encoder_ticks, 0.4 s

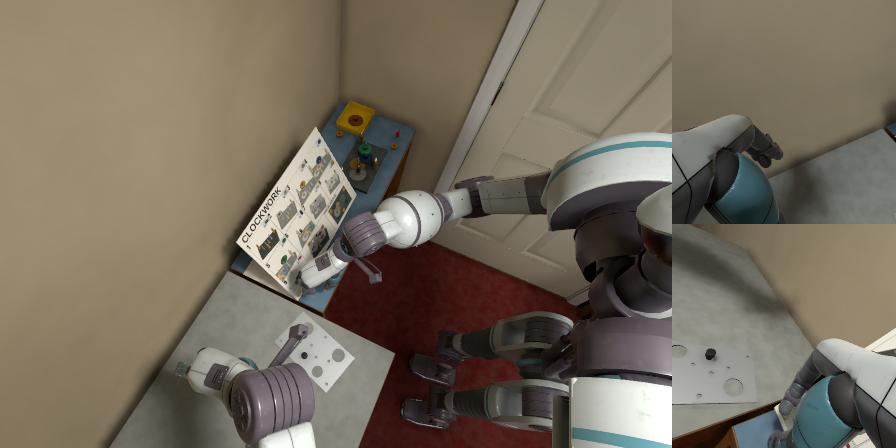R joints 25 29 -35 124 25 -79 16, 525 -44 896, 1 1 -100, 85 53 1, 10, tips 22 36 154, 23 79 155, 9 54 93. L joints 81 66 -67 128 55 -80 61, 595 249 1149, 0 0 -100, -100 0 0, 119, tips 21 14 152, 30 -130 154, 6 -130 154. Torso joints 553. Base. Camera 403 280 1897, 12 -47 -88, -96 -28 2
2332,2379,1646,3459,2334,1154,2231,10,22,36,154,23,79,155,9,54,93,2974,2795,1281,3509,2672,1132,2744,119,21,14,152,30,-130,154,6,-130,154,553,0,0,2048

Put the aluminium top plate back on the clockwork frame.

2381,2293,1551,3383,2325,1181,2164,10,22,36,154,23,80,155,9,54,92,2974,2796,1281,3509,2672,1133,2744,119,21,13,152,30,-130,154,6,-130,154,553,0,0,2048
